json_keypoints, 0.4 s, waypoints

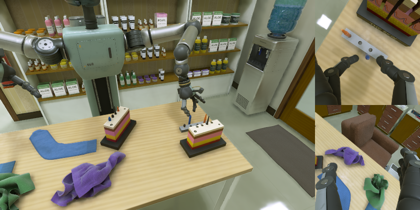R 479 -336 1163, 82 29 -50, 50 -79 36, 126, tips 0 -75 145, 23 74 147, 0 74 147, -23 74 147. L 523 376 906, 36 14 -92, 38 -92 2, 36, tips 0 28 145, 23 -103 129, 0 -26 147, -23 -102 129. Base. Camera 1118 -110 1481, -73 35 -58, 43 91 1
{"right": {"points": [380.8, -370.5, 1222.9, 442.7, -278.4, 1136.7, 515.1, -393.9, 1189.3], "thumb": [0.0, -75.3, 145.1], "index": [23.0, 73.6, 146.7], "middle": [0.0, 73.6, 146.7], "ring": [-23.0, 73.6, 146.7]}, "left": {"points": [480.2, 360.2, 1016.4, 534.2, 350.5, 906.1, 512.6, 402.4, 905.3], "thumb": [0.0, 27.8, 145.1], "index": [23.0, -102.6, 129.1], "middle": [0.0, -26.0, 146.9], "ring": [-23.0, -102.3, 129.4]}, "base": [0.0, 0.0, 0.000]}

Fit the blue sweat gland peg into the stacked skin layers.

{"right": {"points": [380.2, -370.8, 1222.8, 442.2, -278.8, 1136.7, 514.6, -394.2, 1189.4]}, "left": {"points": [479.6, 360.9, 1013.6, 533.5, 351.3, 903.2, 512.1, 402.9, 902.4], "thumb": [0.0, 27.0, 145.1], "index": [23.0, -102.7, 129.0], "middle": [0.0, -26.1, 146.9], "ring": [-23.0, -102.4, 129.3]}}
